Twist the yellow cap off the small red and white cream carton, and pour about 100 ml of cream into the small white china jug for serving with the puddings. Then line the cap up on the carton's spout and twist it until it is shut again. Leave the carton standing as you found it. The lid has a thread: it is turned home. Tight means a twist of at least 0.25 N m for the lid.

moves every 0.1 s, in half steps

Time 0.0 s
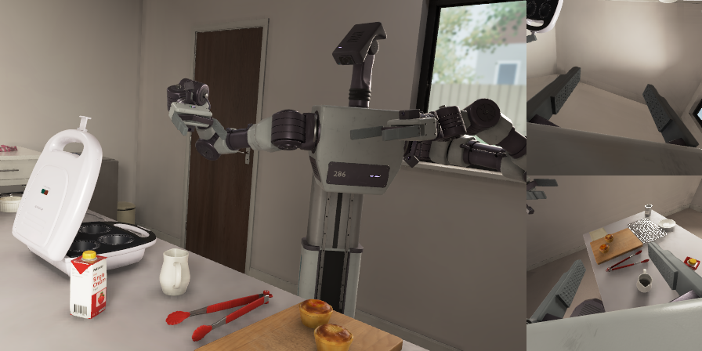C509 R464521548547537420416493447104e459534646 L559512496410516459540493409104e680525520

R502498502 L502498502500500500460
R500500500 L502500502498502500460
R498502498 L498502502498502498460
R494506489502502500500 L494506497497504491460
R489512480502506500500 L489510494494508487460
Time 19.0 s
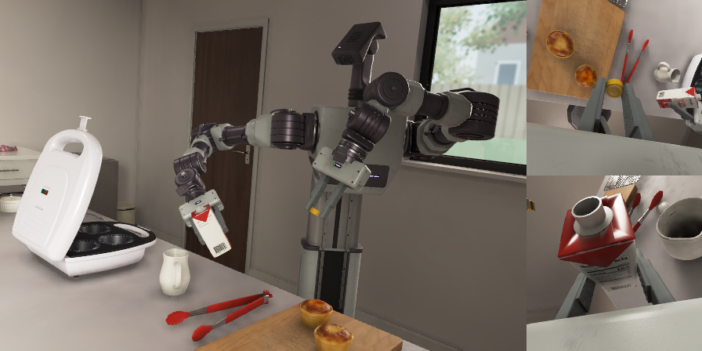C509 R476586526542543420416552484054e455531643 L530557477456588484425474561026e620497504

hold
hold
hold
R504498499501500492500
R505500495502500484500
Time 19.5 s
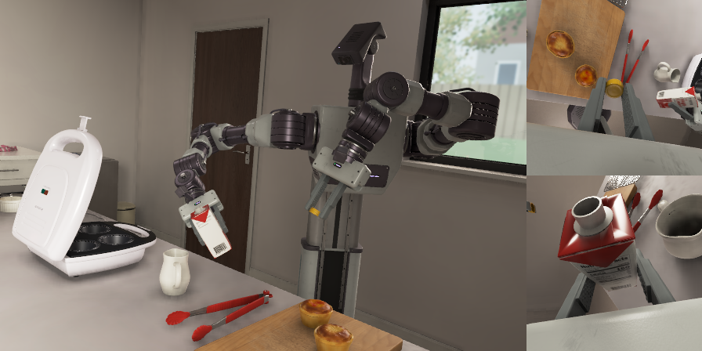C509 R477586526543542420418555484054e455531643 L530557477456588484425474561026e620497504

R505502491504500476500
R506502487504500470500
R506504487507500469500
R504504484507500469500
R504504484505500468500
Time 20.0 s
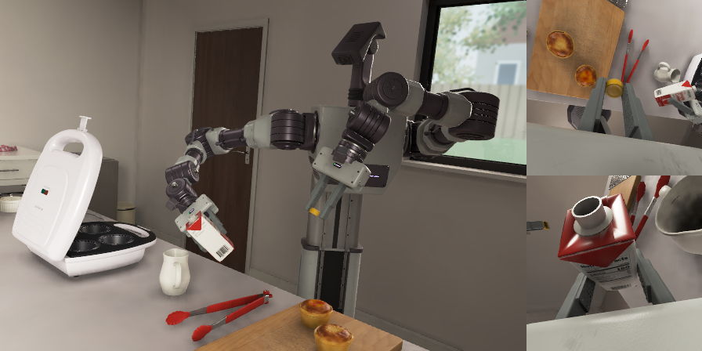C509 R477588522553533422435575488054e452535637 L530557477456588484425474561026e620497504

R502504486505500468500
R500504486505500468500
R500504486505500468500
R502504484505500468500
R506504487507500469500e500540476
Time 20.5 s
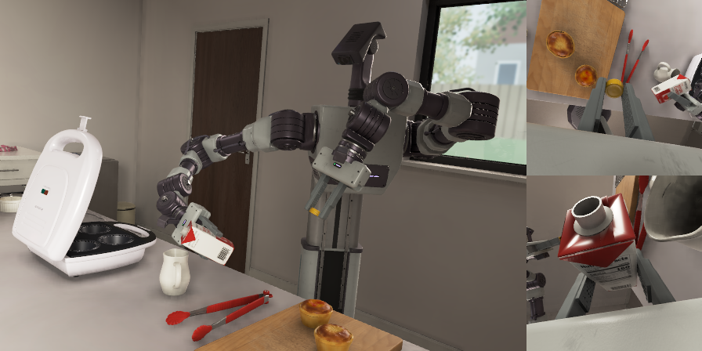C509 R477589518561521423459591492054e449542630 L530557477456588484425474561026e620497504

R509496493507500467500
R512488500505500466500
R510484503504500470500
R507486505504500476500
R505490505502500486500
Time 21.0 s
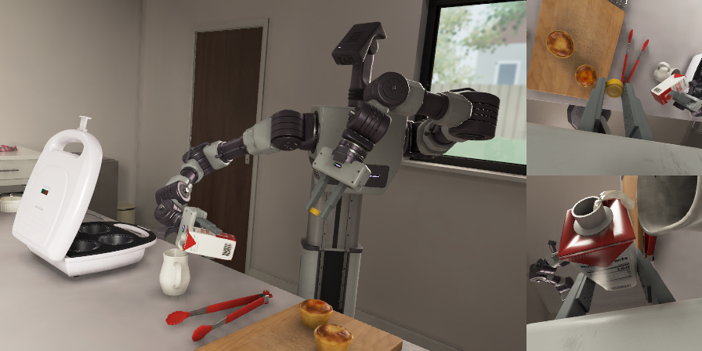C509 R479587517565509424483598497054e452549629 L531557477456588484425474561026e620497504

R504492503501500494500
R502494500501500496500
hold
R504496503498500498500
R504494503498500498500
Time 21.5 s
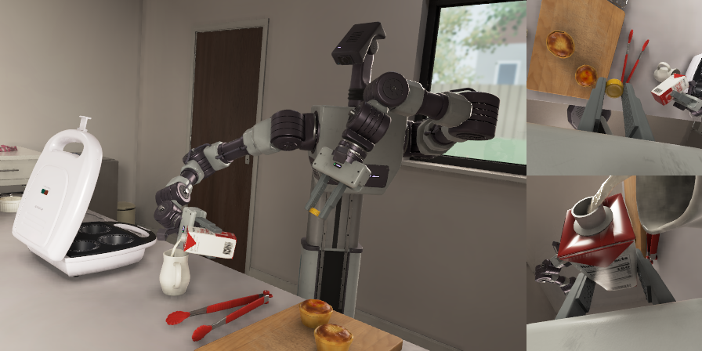C509 R479587517565507424486599497054e452550629 L530557477456588484425474561026e620497504

R504494503501500496500
hold
R502496502500500498500
R502496502498500498500
R502494502499500496500
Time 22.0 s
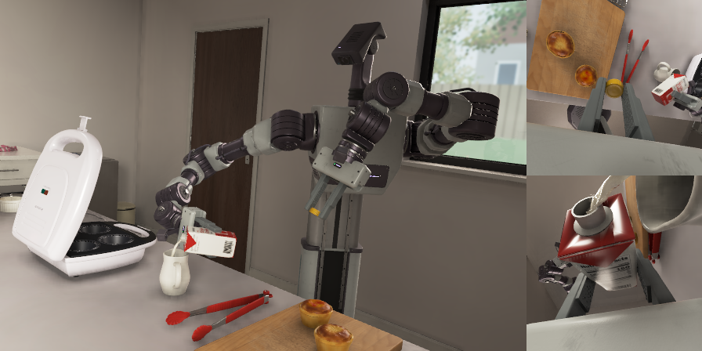C509 R479586517565506424489599498054e452551629 L530557477456588484425474561026e620497504

R502494502501500496500
hold
R502496502500500498500
R504496503501500496500
hold
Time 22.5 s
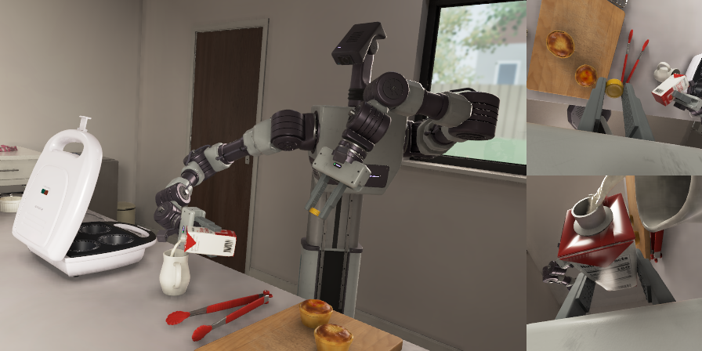C509 R479586517565504424492600499054e453552629 L530557477456588484425474561026e620497504

R502496502500500498500
R502494502498500498500
R502494502499500496500
hold
R502496502501500496500
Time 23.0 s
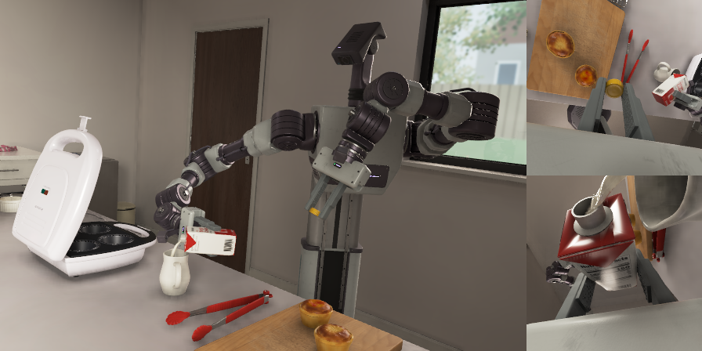C509 R479585517565503424494600498054e453552629 L530557477456588484425474561026e620497504

hold
R502494502500500498500
R502494502500500498500
R501494504501500496500
hold
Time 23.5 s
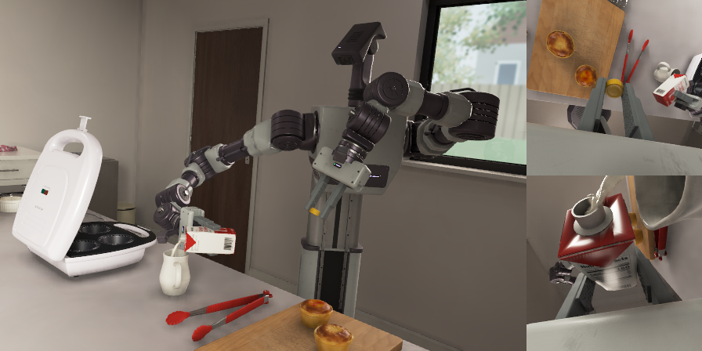C509 R479585517565501424497600499054e453553629 L530557477456588484425474561026e620497504

R502496502500500498500
R502496500501500496500
R504494503
R504494503500500498500
R502494502500500498500
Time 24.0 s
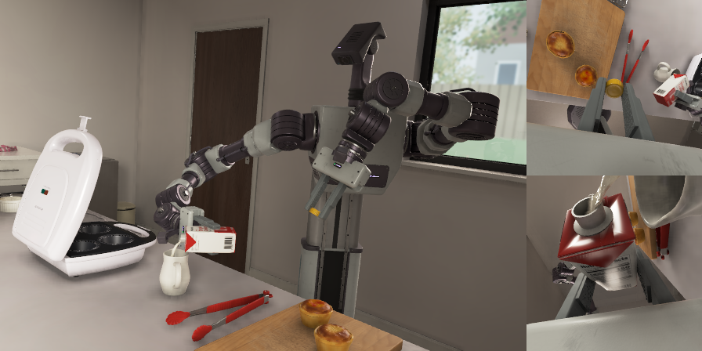C509 R479584517565500424500600500054e454553629 L530557477456588484425474561026e620497504

R502496502499500496500
R502496502
R502496502501500496500
R502494502
hold
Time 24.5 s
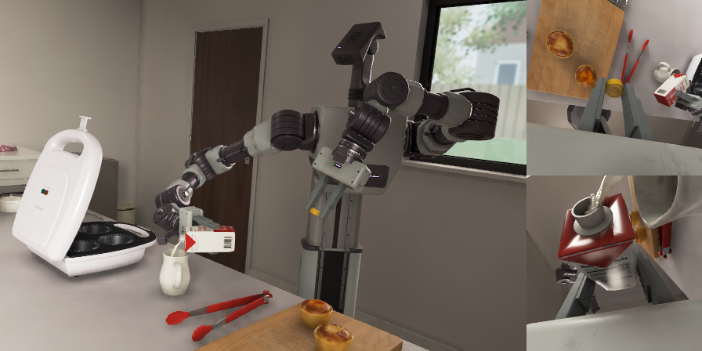C509 R479584517565499424503600501054e454554629 L530557477456588484425474561026e620497504

R504502503497500508500
R504510503495500518500
R504516503496500530500
R500518502495500536500
R498516502492500539500
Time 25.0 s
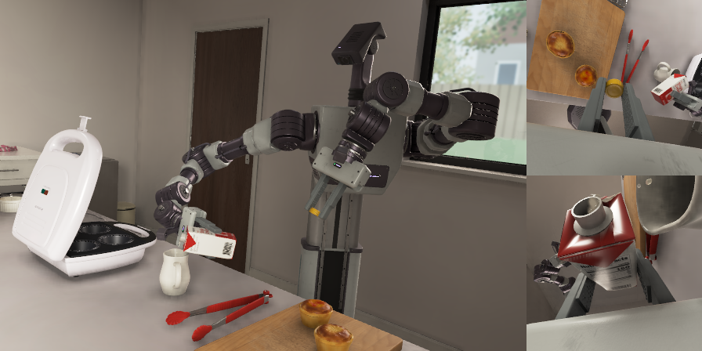C509 R479587517565508424485599497054e452550629 L530557477456588484425474561026e620497504

R494516501492500539500
R492512501493500535500e490480499
R492510501493500533500
R496510501493500531500
R500512502495500532500
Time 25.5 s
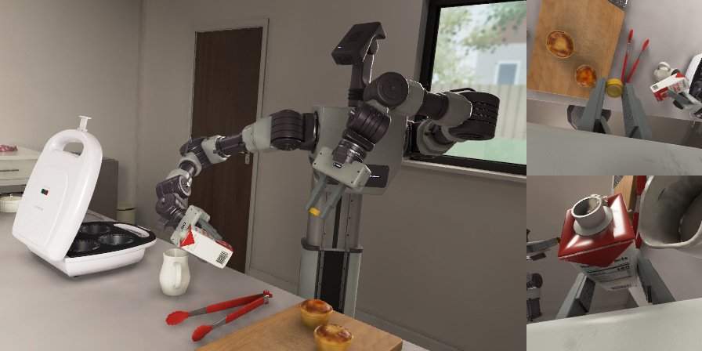C509 R477591517559524423452587491054e449544629 L530557477456588484425474561026e620497504

R502512502495500532500
R502512502493500533500
R500512502493500533500
R498510502493500531500
R498506502494500525500
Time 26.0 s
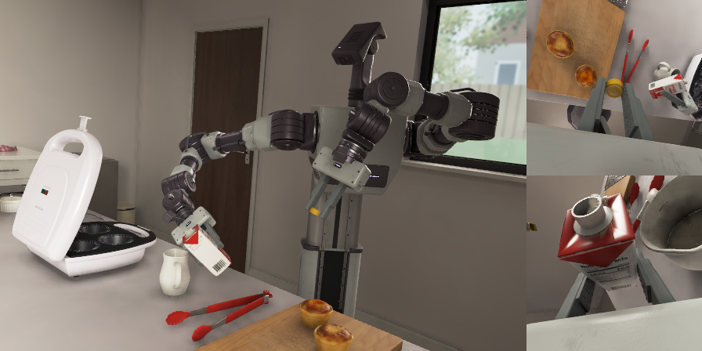C509 R476595516551535421430570486054e448540630 L530557477456588484425474561026e620497504

R498506502497500520500
R499502504498500512500
hold
hold
hold
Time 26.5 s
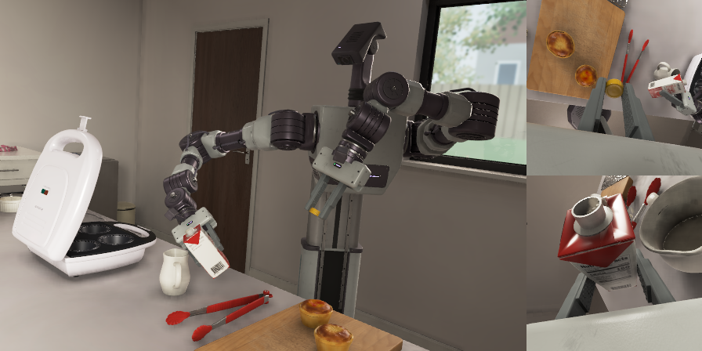C509 R476596517548538421425564485054e448538630 L530557477456588484425474561026e620497504

R506494501500500502500
R510492501499500504500e504506503
R518488501497498508500
R527482498497494510500
R536476491496490516500
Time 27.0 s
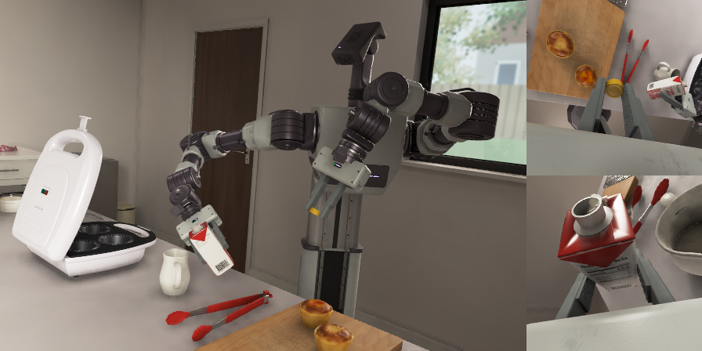C509 R480593516548540422422560483054e448538631 L530557477456588484425474561026e620497504

R541474486495486519500
R544472478493482523500
R547472471492478525500
R546476464492474527500
R542478460492474527500
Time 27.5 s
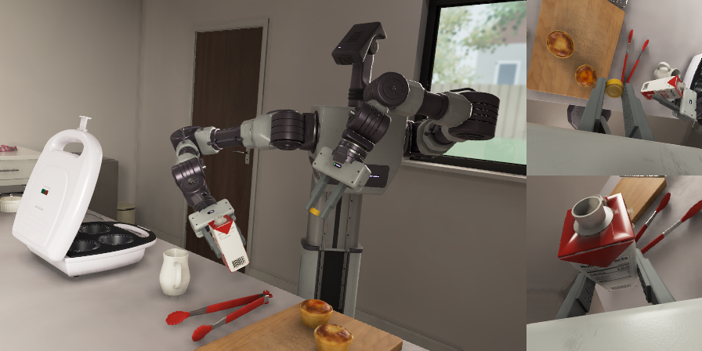C509 R491588508552546428416540464054e442534621 L530557477456588484425474561026e620497504

R537482457492474527500
R535484457492474527500e468482416
R535486457490474527500e471474409
R535488457490476529500e474460401
R535492455490476529500e477448395
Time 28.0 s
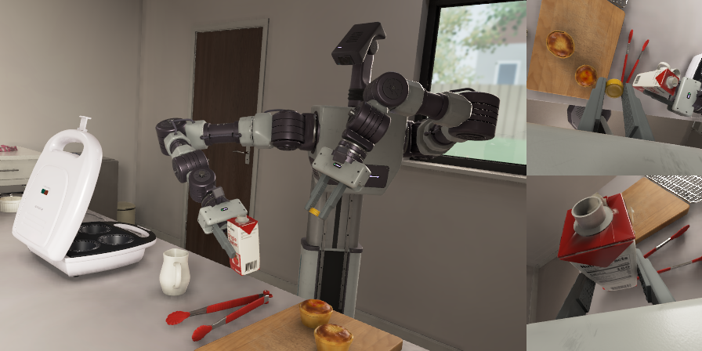C509 R499585497555554436419516443054e434528599 L530557477456588484425474561026e620497504

R537492455490476529500e486450391
R539492453490474529500
R539492455490476529500
R539494455490476529500
R539494457490476529500
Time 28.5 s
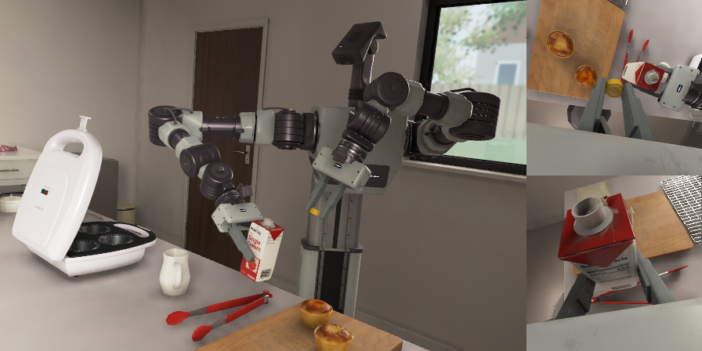C509 R509584484554562443433491426054e433518574 L530557477456588484425474561026e620496504

R541494458488476528500
R539492457488478528500
R538492461488478527500
R536492465491480523500
R528494472491486519500
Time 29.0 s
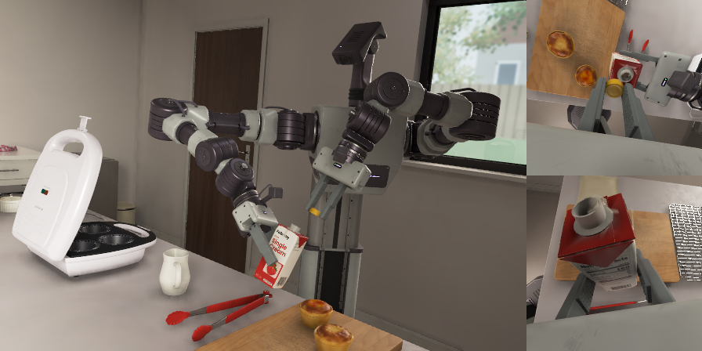C509 R518583474549569447453470417054e438513553 L531557477456588484425474561026e620496504

R521494479494488515500
R514496488494492511500
R509496493497496508500
hold
hold
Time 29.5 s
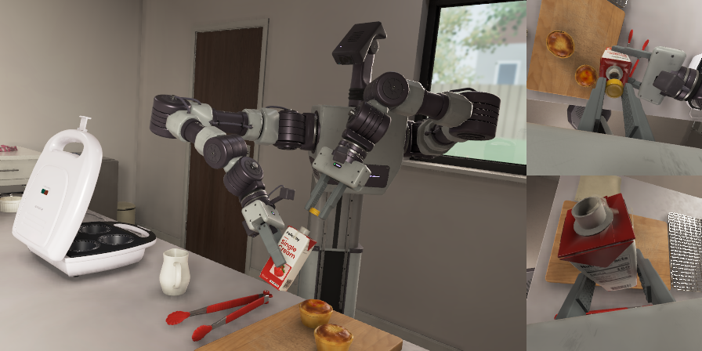C509 R520583471547571447459464416054e441510546 L530557477456588484425474561026e620496504

hold
L498506502
L494514501
L486526498
L482532495
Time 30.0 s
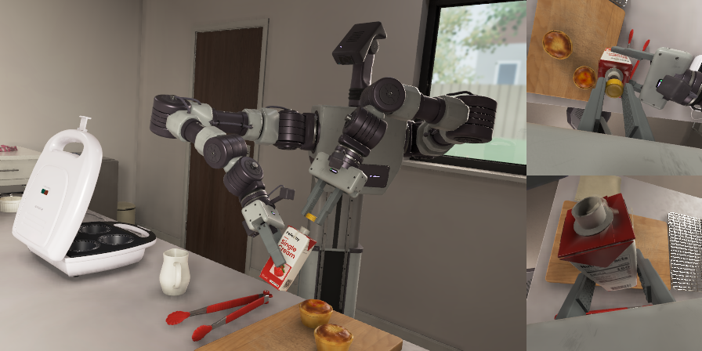C509 R520583471547571447459464416054e441510546 L528561476456588484425474561026e618498504

L484530496
L490522501
L496514501
L498508502
L500504502498506500500
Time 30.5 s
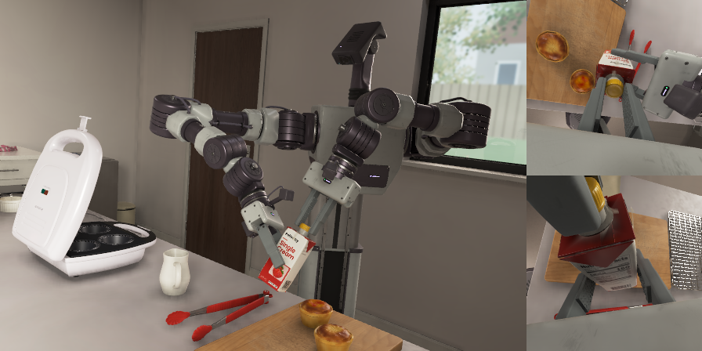C509 R520584471546571447459465416054e441510546 L526566476456588484425474561026e616502503

L500502502494512499500
L500502502486526496500
L499502504479540493500
L501500504467564489500
L501498504456586485500e499472506
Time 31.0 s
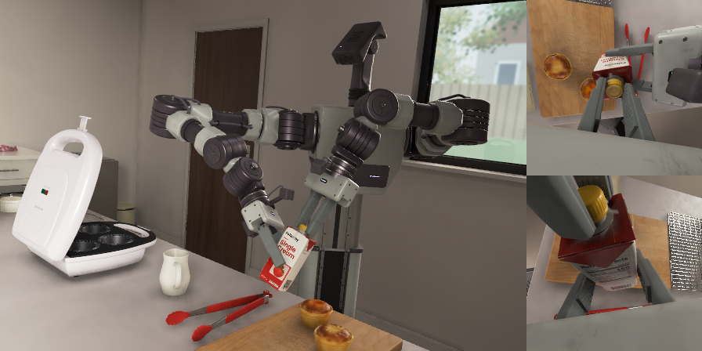C509 R520583471546571447459464416054e441510546 L525566476456588484452492587026e616500504

L503498505450598484500
L504498503450600482500
R504496503 L502500502448602482500e493466509
R504496503500498498500 L502500502448602482500
L501500504448602482500
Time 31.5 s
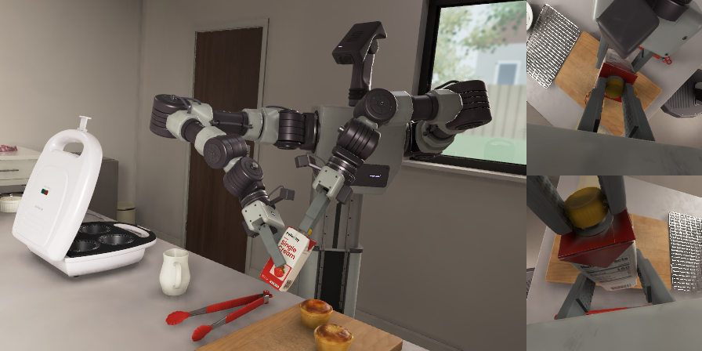C509 R520583471547571448459465416054e441510546 L526566475456588484538535586026e615491506

L501498504448600484500
L501498504450600484500e490468513
L503498505450600482500
L501498504448602482500
L501498504450602484500
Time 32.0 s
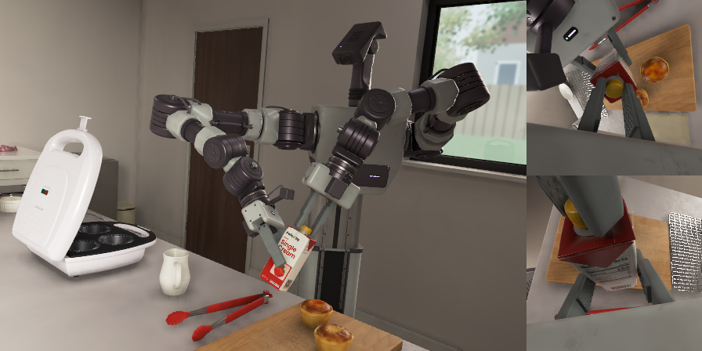C509 R520583471547571448459465416054e441510546 L526566476456588484589545504026e613482509

L502500502450602484500
L502500502450600484500e479472517
L503498505450600484500
L501498504448600482500
R501496504498500500500 L501498504450600482500e485492508
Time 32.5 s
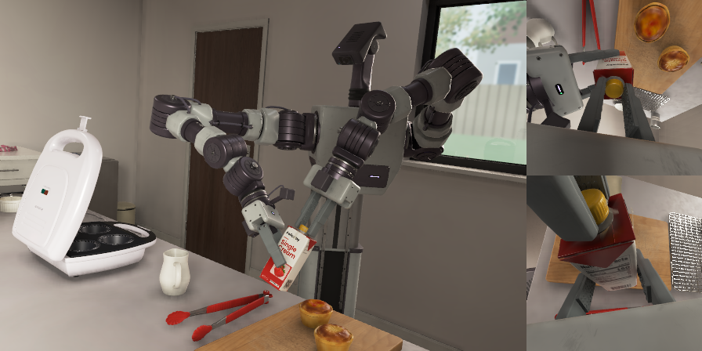C509 R521583471547571448459465416054e441510546 L526566475456588484557513419026e609474513

L501498504450600484500e494506497
L504500503450602484500e501510494
L504500501450602484500e496506497
L504500503450600482500e496506497
L501498504448600482500e496508497
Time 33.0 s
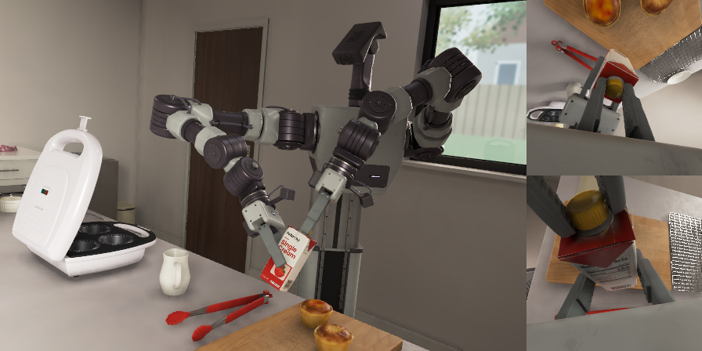C509 R521583471547571447459464416054e441510546 L526567475456588484472469409026e609474514

L501498504448602482500e494504499
L501498504452598485500e494504499
L504498503460582486500
R504498503 L503500505471560490500e494502501
L503498505483536493500
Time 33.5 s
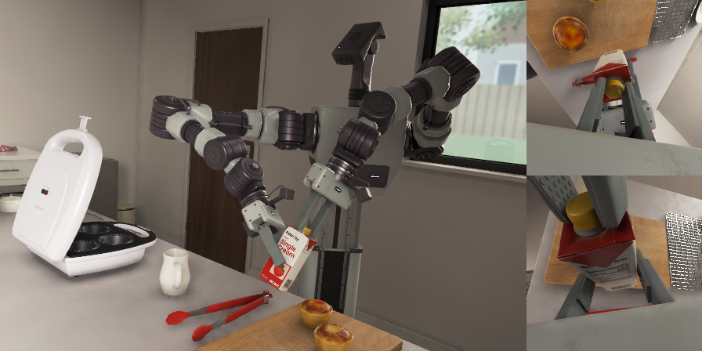C509 R520583471546570445457463417054e441511546 L526567475456588484422453459026e608473514

hold
hold
hold
L503500507496504499515
L503500507496504499514
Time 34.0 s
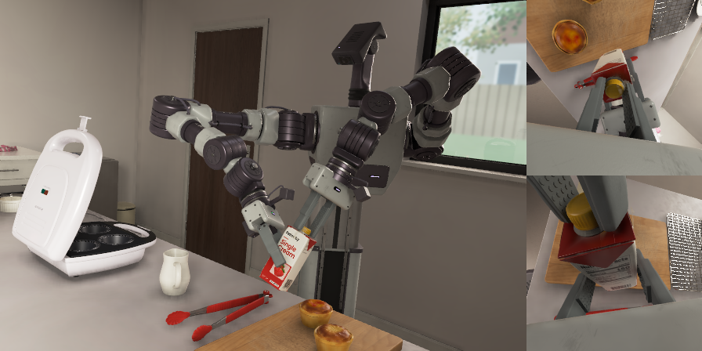C509 R521583471547570447459464416054e441511546 L526567476455588484420453462031e608473514

hold
hold
hold
hold
L506492503
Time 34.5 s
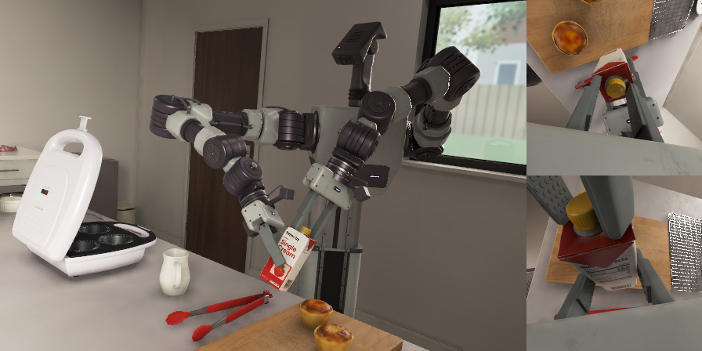C509 R521583471547571447459464416054e441511546 L526567476456588484420453463040e608473514

L509482505
L519464509
R499498504 L530446513
R491498503500504500500 L536430514
R478498501498510498500 L540426516
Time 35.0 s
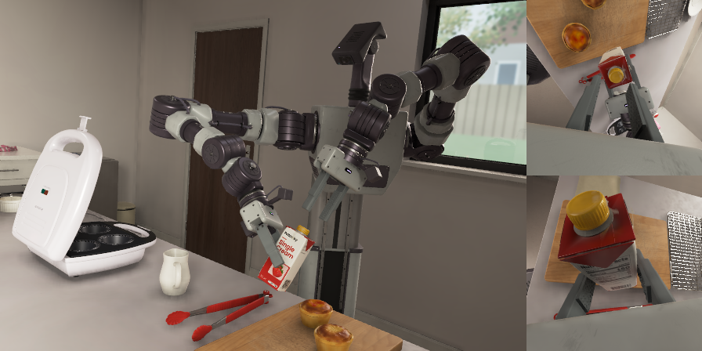C509 R519583471547571446458465417054e441511547 L532555478455588484420453463040e614466517

R458500498499516494500 L534436515
R438504497498522490500 L523454511
R422506494498530488500 L511474506
R406508492498534488500
R400506493496536487500
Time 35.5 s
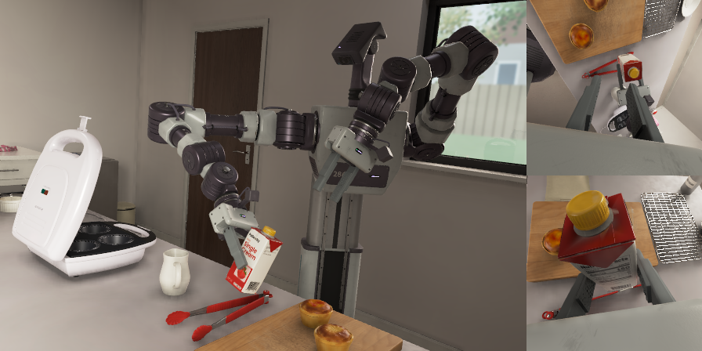C509 R500585468539566435436469430054e436515559 L535547479456588484420453463040e620460521

R400506495496538485500
R397506497496538485500
R397504499496538487500
R394506502496538487500
R394506502496538487500
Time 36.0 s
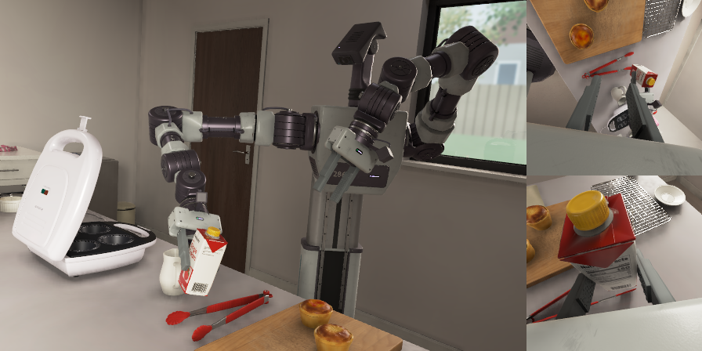C509 R473587467523559423413477456054e433519574 L536547479456588484420453463040e620460521

R394508504494538487500
R394506506494538487500
R391510510494538487500 L504498503
R393512512494538487500
R392514516494538487500
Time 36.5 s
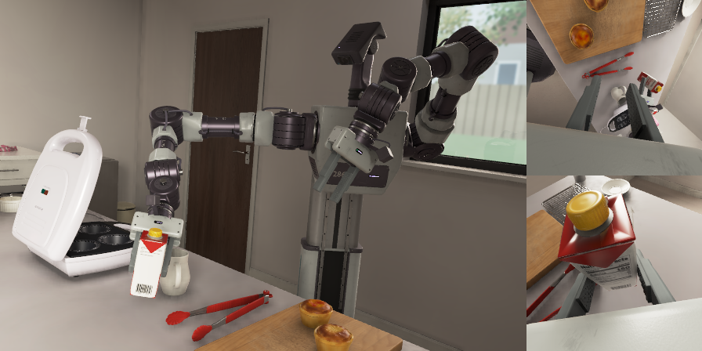C509 R445591468503554416402487488054e432519582 L536547479456588484420453463040e620460521

R394516519494538487500
R395520523494536489500
R397524525494536489500
R407530527495534491500
R427536528495528493500
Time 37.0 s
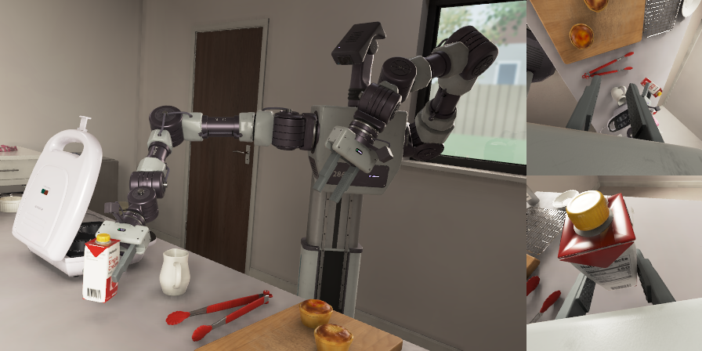C509 R419598473482551416402497519054e432519583 L536547479456588484420453463040e620460521

R448538525495520495500
R469540520497512495500
R486536514498508498500
R497528510
R501518506
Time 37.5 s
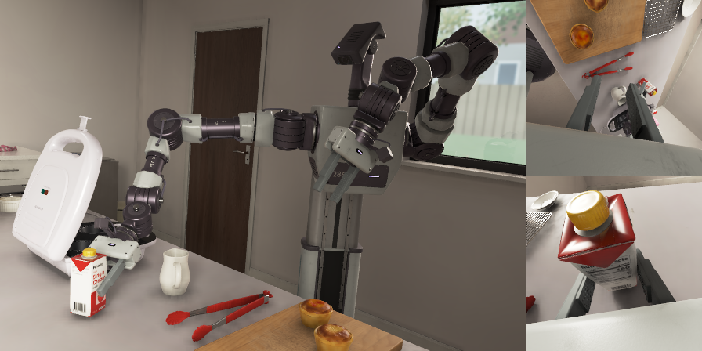C509 R413607477477550416404500527054e433521577 L536547479456588484420453463040e620460521

R503508505
hold
R504498503
hold
hold
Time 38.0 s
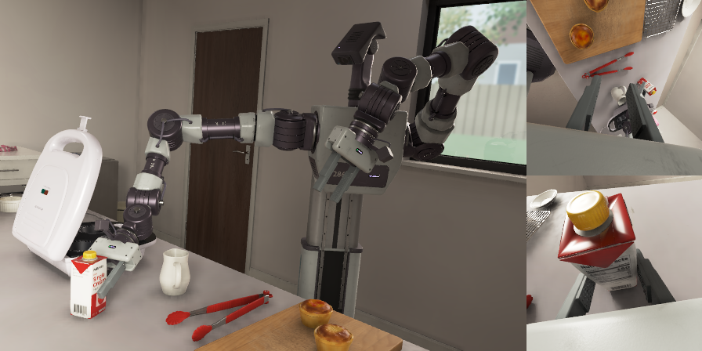C509 R413608477476550416404500527054e433522575 L536547479456588484420453463040e620460521

R502498502500500500535
hold
hold
hold
hold
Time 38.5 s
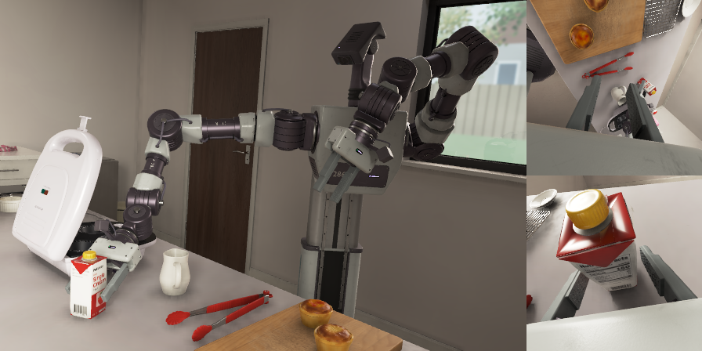C509 R413608477477550416404500527083e433522575 L536547479456588484420453463040e620460521

hold
hold
hold
R505492507
R508482517
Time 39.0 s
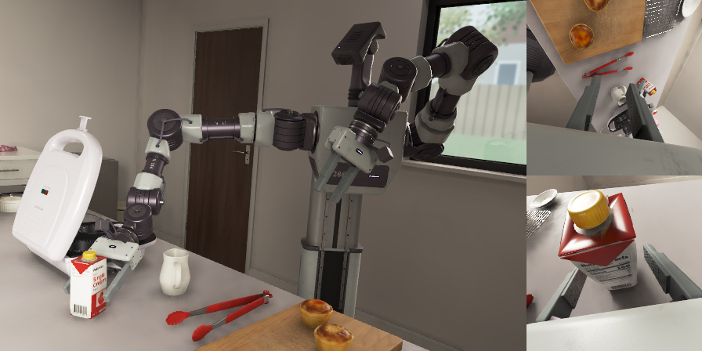C509 R413608477477550416404500527089e433522576 L536547479456588484420453463040e620460521

R513466536
R516444557e497468574 Le494504497
R520428570
R523426576
R521436564500498500500
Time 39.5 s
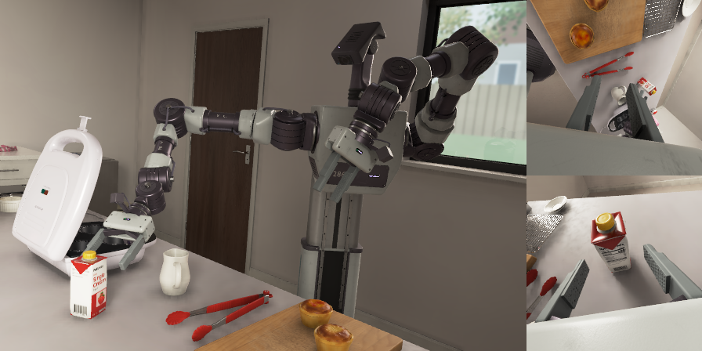C509 R417593493476550417404500528089e433514596 L536547479456588484420453463040e620460521

R516454545
R511472524
R505488509
hold
hold
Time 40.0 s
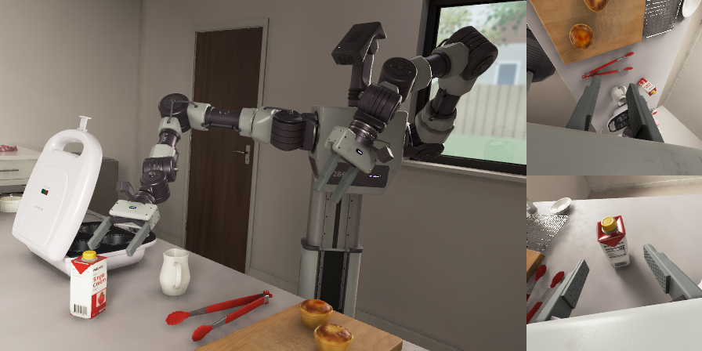C509 R419589497477550417404500527089e434510604 L536547479456588484420453463040e620460521

hold
hold
hold
hold
hold
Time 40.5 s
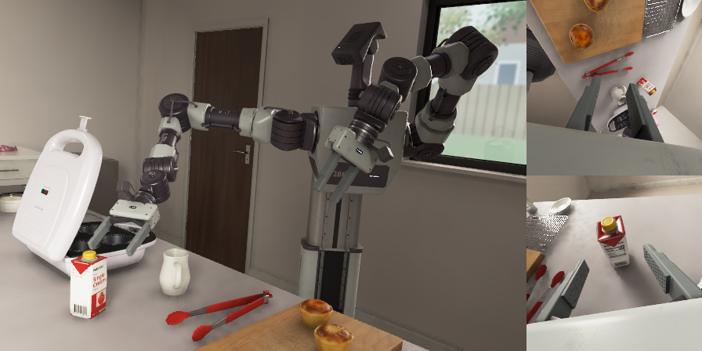C509 R419589497477550416404500527089e434510604 L536547479456588484420453463040e620460521

hold
hold
hold
hold
hold
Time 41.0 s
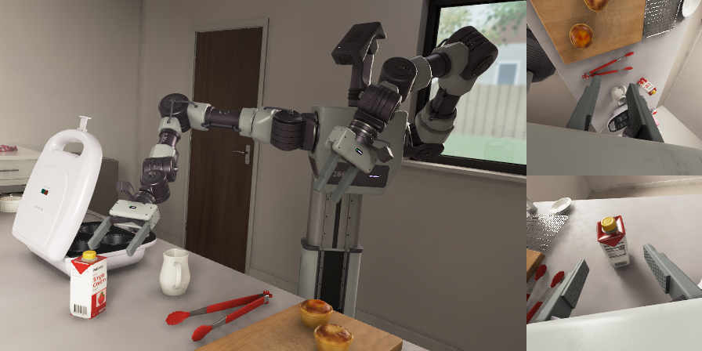C509 R419589497477550416404500527089e434510604 L536547479456588484420453463040e620460521

hold
hold
hold
hold
hold
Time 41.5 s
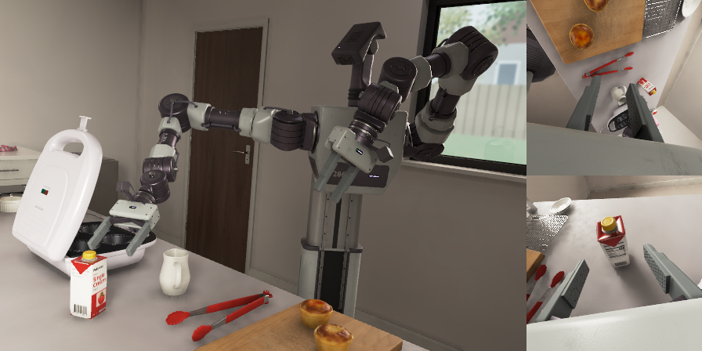C509 R419589497477550416404500527089e434510604 L536547479456588484420453463040e620460521

done
